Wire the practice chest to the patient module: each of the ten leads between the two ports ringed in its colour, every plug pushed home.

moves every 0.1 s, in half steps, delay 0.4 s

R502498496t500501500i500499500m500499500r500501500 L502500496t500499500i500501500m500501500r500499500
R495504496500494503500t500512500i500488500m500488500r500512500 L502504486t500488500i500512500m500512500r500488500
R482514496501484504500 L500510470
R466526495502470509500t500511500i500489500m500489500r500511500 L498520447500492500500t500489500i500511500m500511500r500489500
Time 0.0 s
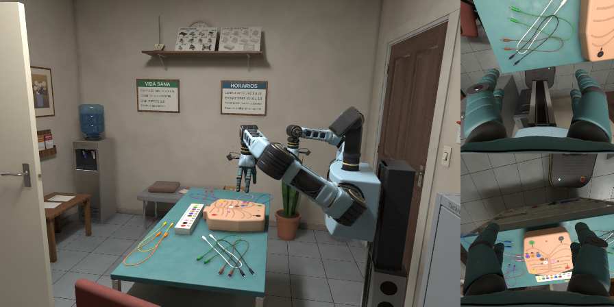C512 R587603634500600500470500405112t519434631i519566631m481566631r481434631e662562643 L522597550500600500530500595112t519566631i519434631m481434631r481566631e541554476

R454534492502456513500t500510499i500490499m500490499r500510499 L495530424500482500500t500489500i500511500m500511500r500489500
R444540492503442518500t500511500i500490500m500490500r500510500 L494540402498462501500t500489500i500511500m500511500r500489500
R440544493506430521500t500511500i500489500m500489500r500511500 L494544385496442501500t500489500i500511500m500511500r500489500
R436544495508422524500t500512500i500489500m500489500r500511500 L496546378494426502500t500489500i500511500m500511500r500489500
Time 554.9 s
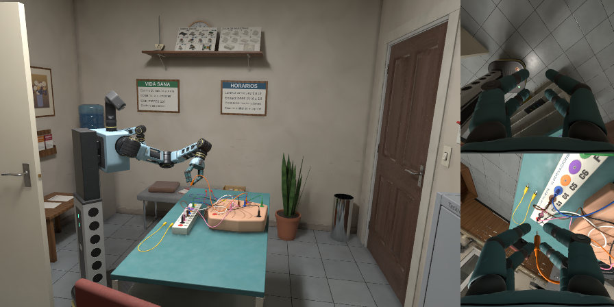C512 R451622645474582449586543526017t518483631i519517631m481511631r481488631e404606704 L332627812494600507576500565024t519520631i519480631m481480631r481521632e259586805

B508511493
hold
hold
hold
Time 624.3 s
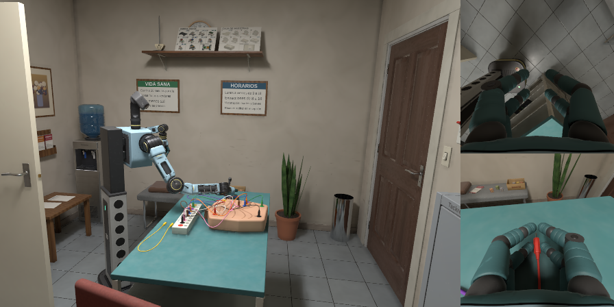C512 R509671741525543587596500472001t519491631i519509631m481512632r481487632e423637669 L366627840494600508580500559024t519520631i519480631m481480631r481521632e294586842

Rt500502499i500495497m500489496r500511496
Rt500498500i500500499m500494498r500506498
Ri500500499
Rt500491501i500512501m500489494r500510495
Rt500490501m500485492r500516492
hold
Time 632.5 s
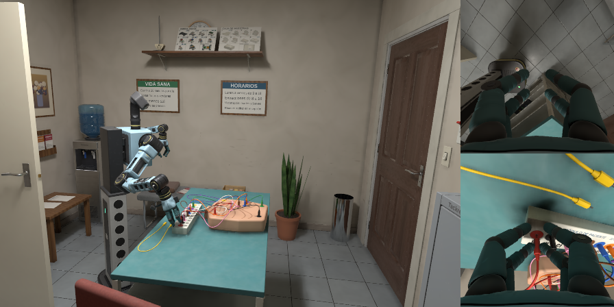C512 R438662601535593509482497598018t519484631i519517631m481510630r481489631e361627642 L366627840494600508580500559024t519520631i519480631m481480631r481521632e295586842

hold
Rt500500501
Ri500499500
hold
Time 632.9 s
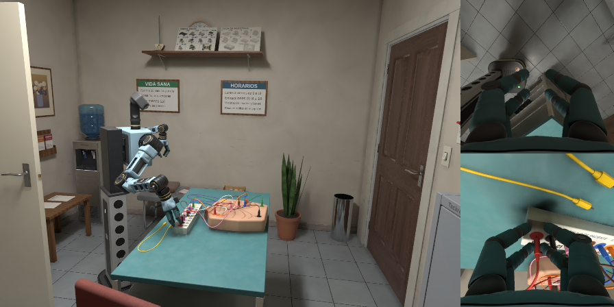C512 R438663601536593509482497598018t519484631i519517631m481510630r481489631e361627642 L366627840494600508580500559024t519520631i519480631m481480631r481521632e295586842

Ri500498501
R502508499i500499500
hold
R502510499t500501499i500501500
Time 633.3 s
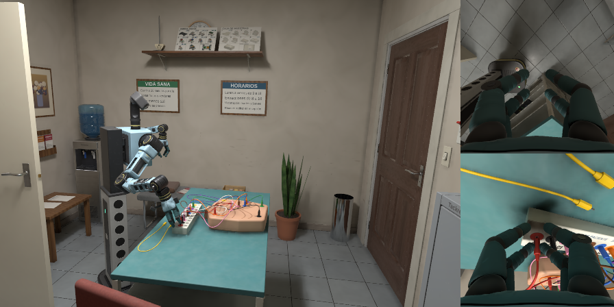C512 R438663601536593509482497598018t519483632i519517631m481510630r481489631e361627643 L366627840494600508580500559024t519520631i519480631m481480631r481521632e295586842

hold
Rt500501498
hold
Ri500502501
hold
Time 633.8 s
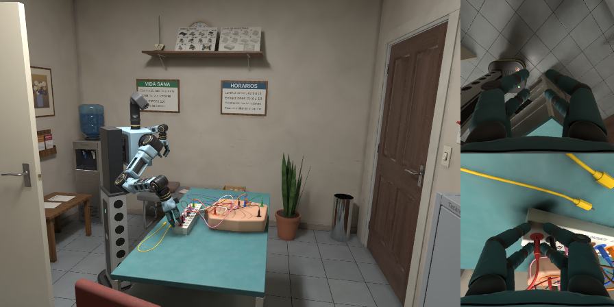C512 R438663601536593509482497598017t518483632i519516631m481510630r481489631e361627642 L366627840494600508580500559024t519520631i519480631m481480631r481521632e295586842

hold
hold
hold
R499504498t500499501i500500501m500487494r500513494
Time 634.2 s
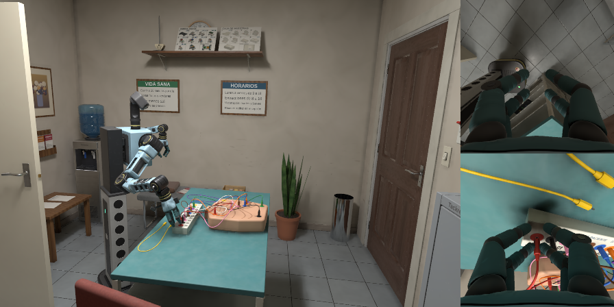C512 R438663601536593509482497598017t518484630i519517631m481510630r481489631e361627642 L366627840494600508580500559024t519520631i519480631m481480631r481521632e295586842

R500502500500500500500t500500501i500499500m500494498r500506498
R500500500t500499500i500501500m500501500r500499500
R500496500t500498500i500503500m500503500r500498500
R502490499498500507500t500500499r500498500
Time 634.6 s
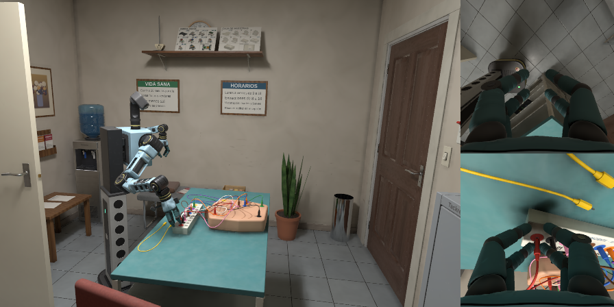C512 R438663601536593509482497598017t518484630i519517631m481510630r481489631e361627642 L366627840494600508580500559024t519520631i519480631m481480631r481521632e295586842

R503484500497500512500i500502500
R504480499496500518500
R506478501496500518500
R504478499496500518500t500500501m500505501r500495500
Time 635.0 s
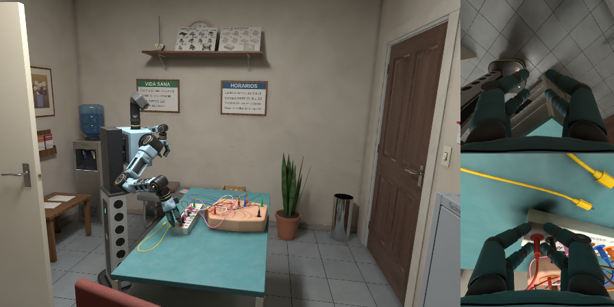C512 R438663601536593509482497598018t518483630i519518631m481512631r481487631e360627643 L366626840494600508580500559024t519520631i519480631m481480631r481521632e295586842

R503480500498500517500t500499501m500505500
R503486500t500498501
R502492499499500506500m500503500
Rt500498501
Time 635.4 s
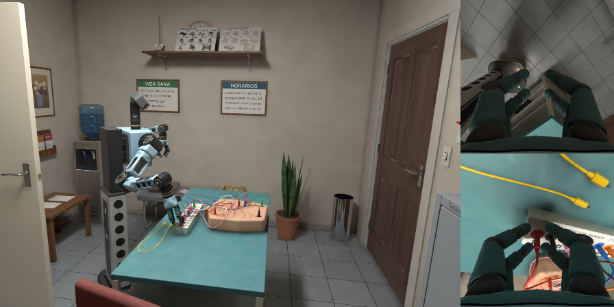C512 R439660601527596507483498598020t518483629i519519631m481514630r481486631e362625639 L366626840494600508580500559024t519520631i519480631m481480631r481521632e295586842

Rr500499500
hold
hold
hold
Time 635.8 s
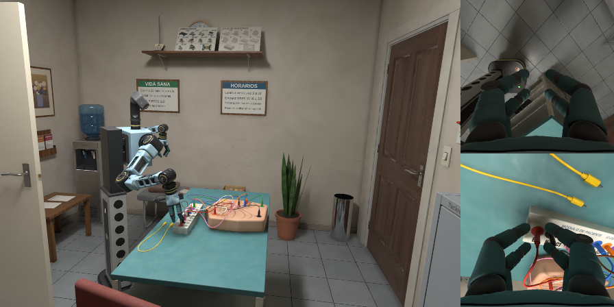C512 R439657601520598506483498598021t518482630i519519631m481518631r481481631e365622635 L366626840494600508580500559024t519520631i519480631m481480631r481521632e295586842

R500502500
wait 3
Rt500503500i500497500m500492500r500508500
Rm500486498r500515498
Rm500486497r500515497
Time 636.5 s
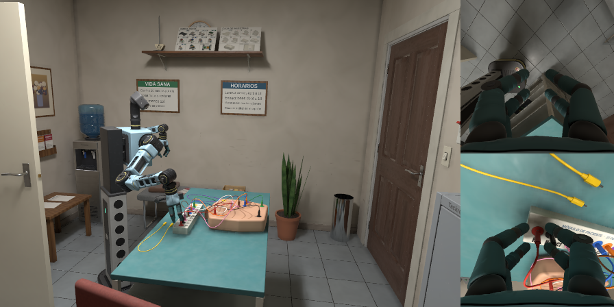C512 R439657601520598505483498598023t518480631i519519631m481519631r481480631e365622635 L366626840494600508580500559024t519520631i519480631m481480631r481521632e295586842

Rm500489497r500511497
Rm500490497r500509497
Rm500485495r500514494
Rm500484493r500518492
R500500500m500482491r500519490
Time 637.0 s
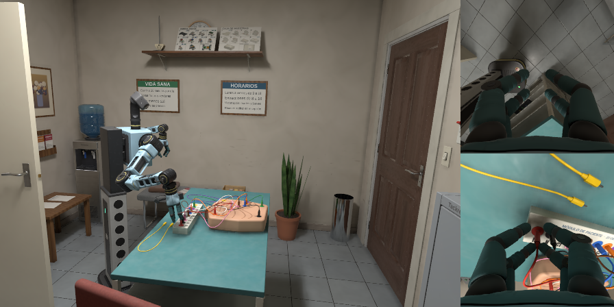C512 R439657601520598505483498598017t518483631i519517631m481509630r481491630e365622635 L366626840494600508580500559024t519520631i519480631m481480631r481521632e295586842

Rm500481490
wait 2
R496500501
R493502500
R494508499
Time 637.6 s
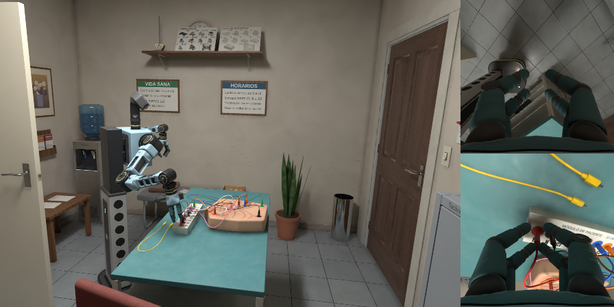C512 R439657601520598505483498598017t518483631i519517631m481508630r481491630e365622635 L366626840494600508580500559024t519520631i519480631m481480631r481521632e295586842

R497514500
R499520498
R500524497
R502528496m500494497r500508497
R502532496m500491495r500513494
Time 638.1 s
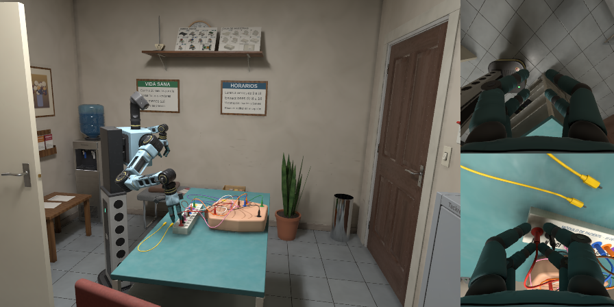C512 R439657601520598505483498598017t518483631i519517631m481508630r481491630e364622635 L366626840494600508580500559024t519520631i519480631m481480631r481521632e295586842

Rm500486493r500517492
R499526496m500483491
Rm500484493
Rr500515494
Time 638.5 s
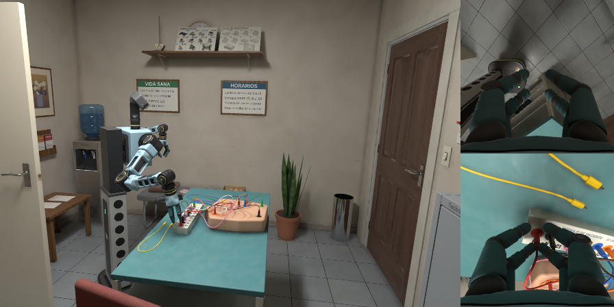C512 R439659601521598505483498598017t518483631i519517631m481508630r481491630e364623636 L366627840495600508580500559024t519520631i519480631m481480631r481521632e294586842

hold
hold
R499522496
R496522495
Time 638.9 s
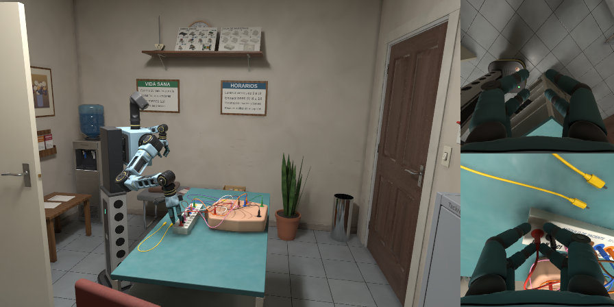C512 R439659601522597505483499598017t518483631i519517631m481509629r481492629e364623636 L366627840495600508580500559024t519520631i519480631m481480631r481521632e295586842

R496522495
R496524495
hold
R498526494
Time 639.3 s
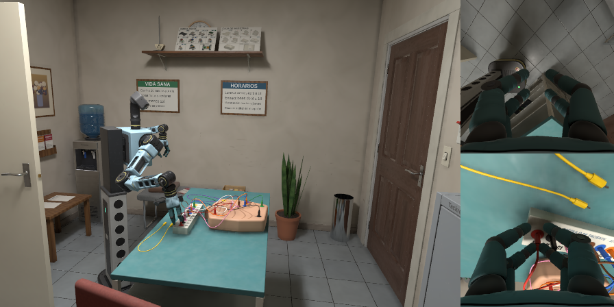C512 R439660601521598505482498598017t518483631i519517631m481509629r481492629e364623636 L366627840494600508580500559024t519520631i519480631m481480631r481521632e295586842

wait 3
R498528494
R498530494e505508506
R499530496
hold
hold
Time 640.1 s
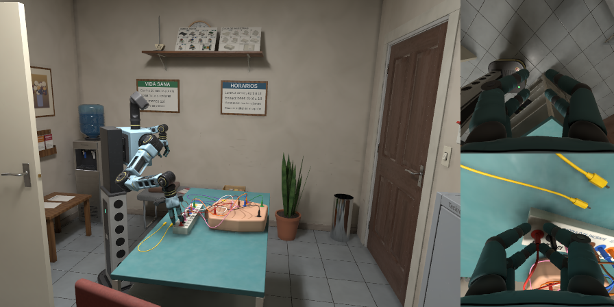C512 R439660601522597505482499598017t518483631i519517631m481509629r481492629e364623636 L366627840494600508580500559024t519520631i519480631m481480631r481521632e295586842

R498530494t500497500i500503500m500512503r500487503
Rm500514503r500484503
Rm500516503r500482503
R502512496m500510502r500489502
R493486498m500501500r500499500
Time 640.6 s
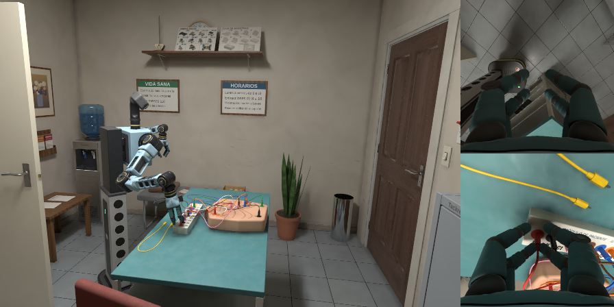C512 R440661601522597505482499598017t518483631i519517631m481509629r481492629e365624637 L366627840495600508580500559024t519520631i519480631m481480631r481521632e295586842

R486464498r500503500
R480432497500500500500m500497500
R484414502502502499500
R520420527503514498500m500498500
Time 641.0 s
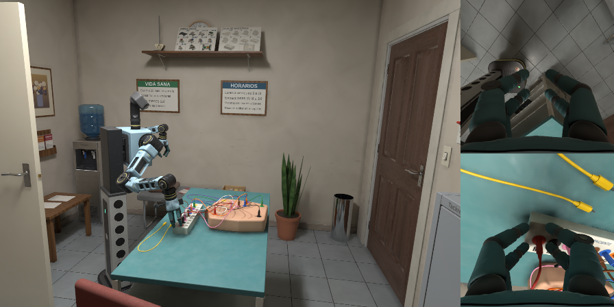C512 R439664600520598506483497598023t518481631i519520631m481523631r481477631e365624637 L366626839494599508580500559024t519520631i519480631m481480631r481521632e295586842

R564440559505528496500
R602464586505544494500
R616480598508554491500e563516491
R620490600512562489500e570518493
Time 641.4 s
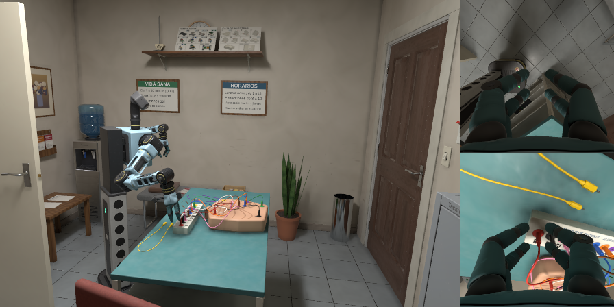C512 R437654600520598506483498599023t518480631i519520631m481521631r481480631e363622635 L366626840494600508580500559024t519520631i519480631m481480631r481521632e295586842

R618492602513566488500e575516497
R620492600515570484500e580508493
R611488592517572482500e579508499
R567476560520574480500
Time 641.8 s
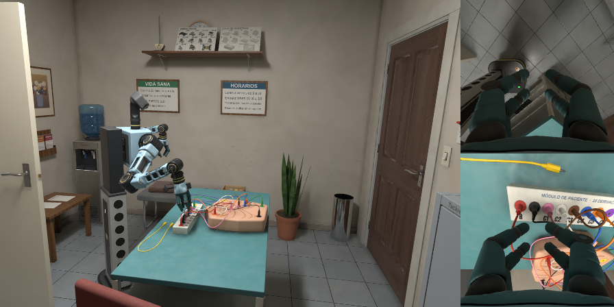C512 R451646612524597503506495600023t518480631i519520631m481520631r481480631e372623633 L366626840494599508580500559024t519520631i519480631m481480631r481521632e294586842

R513462518523576480500
R455458473526578478500e457526529
R422458449528580477500e426518528
R430458460529580476500e428506517
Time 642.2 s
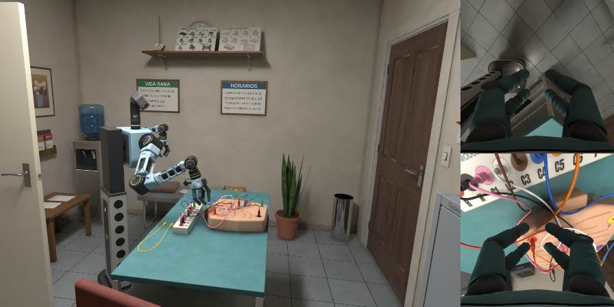C512 R470645628531595499541487590023t518480631i519520631m481520631r481480631e386625632 L366626840494599508580500559024t519520631i519480631m481480631r481521632e295586842

R463458490530578477500e465510516
R522468536532576476500
R571480572535576477500
R598488594538574474500
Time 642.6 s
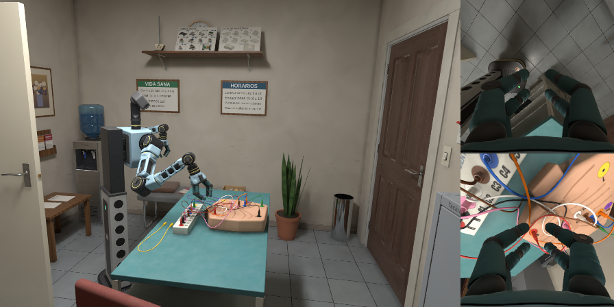C512 R472638630541591495575470559023t518480631i519520631m481520631r481480631e382629636 L366626840494599508580500559024t519520631i519480631m481480631r481521632e294586842

R601490602538572471500
R588494609542572469500
R574498617543570468500
R556504625545568467500
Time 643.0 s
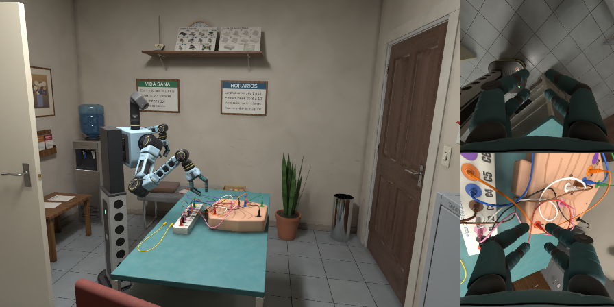C512 R470631632552585489586449505023t518480631i519520631m481520631r481480631e383632640 L366626840494600508580500559024t519520631i519480631m481480631r481521632e294586842

R538510631547566465500
R520514637548564464500
R506520642550562463500e497536600
R498528644553560463500e480532604
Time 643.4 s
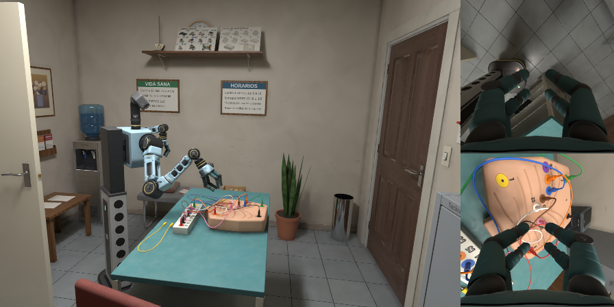C512 R487630651560578483567440456023t518480631i519520631m481520631r481480631e399637648 L366626840494599508580500559024t519520631i519480631m481480631r481521632e295586842

R495538644553558463500e463526605
R490560634553554463500e441520599
R485582621549548466500e425512581
R481600594543542468500e419506555
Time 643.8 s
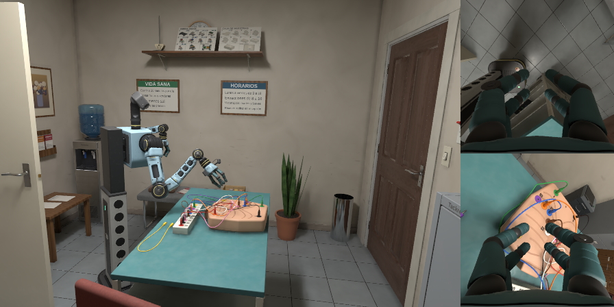C512 R493632675568570478528448420023t518480631i519520631m481520631r481480631e403644664 L366627840494599508580500559024t519520631i519480631m481480631r481521632e294586842

R480608567537534473500e425500533
R484604539529526478500e441498514
R487592520524518485500
R492570506516510491500
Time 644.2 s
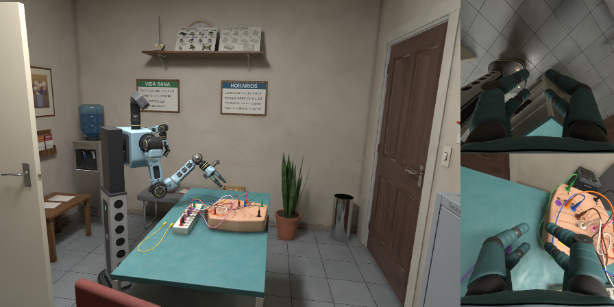C512 R492642700574562474488474404023t518480631i519520631m481520631r481480631e394648682 L366627840494599508580500559024t519520631i519480631m481480631r481521632e294586842

R496550501
R499530498
hold
hold
